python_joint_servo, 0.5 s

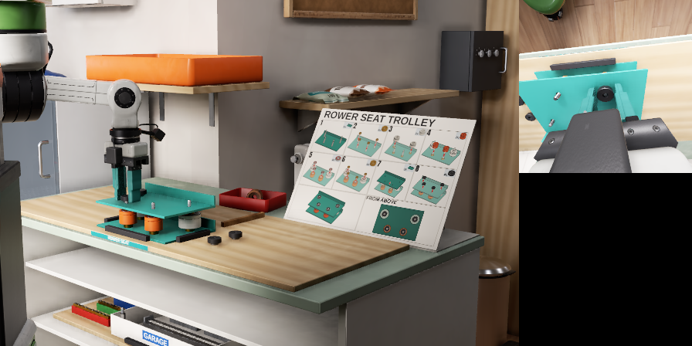R joints -30 90 97 114 -88 -84 139, 675 -175 90, 0 0 -100, 68 73 0, 35. Torso joints 434. Base. Camera -1092 -309 449, 98 -9 -17, -9 -100 0
arm.servo_j([-0.524, 1.572, 1.687, 1.992, -1.528, -1.465, 2.425])
arm.gripper.move(0.035)
torso.move(0.434)
base.move(0.000, 0.000, 0.000)

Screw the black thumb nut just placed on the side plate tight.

arm.servo_j([-0.529, 1.549, 1.660, 1.997, -1.514, -1.497, 1.281])
torso.move(0.431)
